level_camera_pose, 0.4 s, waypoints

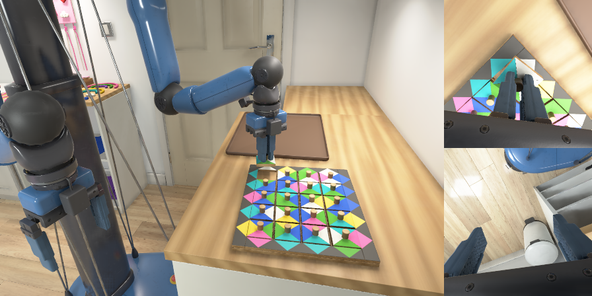R -266 346 373, 0 100 0, 49 0 87, 94. L 100 366 689, 0 100 0, 91 0 41, 12. Base. Camera 430, -2 44 90, 100 5 0
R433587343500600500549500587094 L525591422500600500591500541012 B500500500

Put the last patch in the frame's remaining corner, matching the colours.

L525597417500600500595500530006
